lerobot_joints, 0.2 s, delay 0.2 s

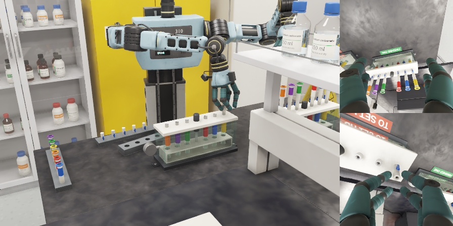R joints 97 -7 -97 58 96 -73 -61, 533 129 179, 17 18 -97, -60 80 5, 18, tips 18 -17 130, 19 17 131, -19 15 130, -19 -15 130. L joints 127 107 -94 121 93 -107 -75, 340 462 293, 26 0 -97, 0 100 0, 112, tips 19 66 131, 19 -66 131, -19 -66 131, -19 66 131. Torso joints 688. Base. Camera 1608 -273 615, -91 16 -38, 18 98 -3
{"right_j1.pos": 97.2, "right_j2.pos": -7.1, "right_j3.pos": -97.4, "right_j4.pos": 58.0, "right_j5.pos": 96.0, "right_j6.pos": -73.1, "right_j7.pos": -61.2, "right_grip.pos": 16, "right_thumb_x.pos": 18.0, "right_thumb_y.pos": -16.5, "right_thumb_z.pos": 130.4, "right_index_x.pos": 18.6, "right_index_y.pos": 17.5, "right_index_z.pos": 130.8, "right_middle_x.pos": -18.6, "right_middle_y.pos": 15.0, "right_middle_z.pos": 129.9, "right_ring_x.pos": -18.6, "right_ring_y.pos": -15.1, "right_ring_z.pos": 130.1, "left_j1.pos": 126.7, "left_j2.pos": 107.3, "left_j3.pos": -93.9, "left_j4.pos": 121.4, "left_j5.pos": 93.3, "left_j6.pos": -107.5, "left_j7.pos": -75.1, "left_grip.pos": 100, "left_thumb_x.pos": 18.6, "left_thumb_y.pos": 66.1, "left_thumb_z.pos": 131.0, "left_index_x.pos": 18.6, "left_index_y.pos": -66.1, "left_index_z.pos": 131.0, "left_middle_x.pos": -18.6, "left_middle_y.pos": -66.1, "left_middle_z.pos": 131.0, "left_ring_x.pos": -18.6, "left_ring_y.pos": 66.1, "left_ring_z.pos": 131.0, "t1.pos": 687.9, "forward.pos": 0.0, "left.pos": 0.0, "turn_left.pos": 0.0}

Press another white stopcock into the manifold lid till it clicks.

{"right_j1.pos": 98.4, "right_j2.pos": -7.1, "right_j3.pos": -96.3, "right_j4.pos": 57.6, "right_j5.pos": 96.7, "right_j6.pos": -74.5, "right_j7.pos": -61.6, "right_grip.pos": 18, "right_thumb_x.pos": 18.9, "right_thumb_y.pos": -18.0, "right_thumb_z.pos": 130.7, "right_index_x.pos": 18.6, "right_index_y.pos": 17.2, "right_index_z.pos": 130.8, "right_middle_x.pos": -18.6, "right_middle_y.pos": 17.6, "right_middle_z.pos": 131.0, "right_ring_x.pos": -18.6, "right_ring_y.pos": -17.6, "right_ring_z.pos": 130.4, "left_j1.pos": 126.7, "left_j2.pos": 107.3, "left_j3.pos": -93.9, "left_j4.pos": 121.4, "left_j5.pos": 93.3, "left_j6.pos": -107.5, "left_j7.pos": -75.2, "left_grip.pos": 100, "left_thumb_x.pos": 18.6, "left_thumb_y.pos": 66.1, "left_thumb_z.pos": 131.0, "left_index_x.pos": 18.6, "left_index_y.pos": -66.1, "left_index_z.pos": 131.0, "left_middle_x.pos": -18.6, "left_middle_y.pos": -66.1, "left_middle_z.pos": 131.0, "left_ring_x.pos": -18.6, "left_ring_y.pos": 66.1, "left_ring_z.pos": 131.0, "t1.pos": 687.9, "forward.pos": -0.2, "left.pos": -0.1, "turn_left.pos": 0.0}
